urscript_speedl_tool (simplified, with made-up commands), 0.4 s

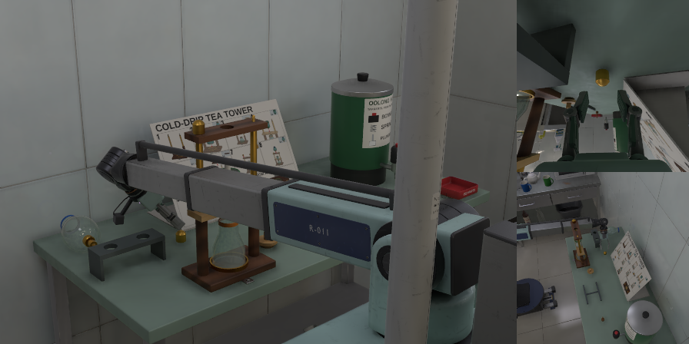R -220 727 1689, 56 77 32, -50 0 87, 48. Base. Camera 791, 0 33 94, 100 0 0

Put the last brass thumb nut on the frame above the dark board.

speedl(in_tool([0.005, 0.000, 0.011, 0.00, 0.00, 0.00]), a=5)
rq_move(127)
set_base([0.000, 0.000, 0.000])
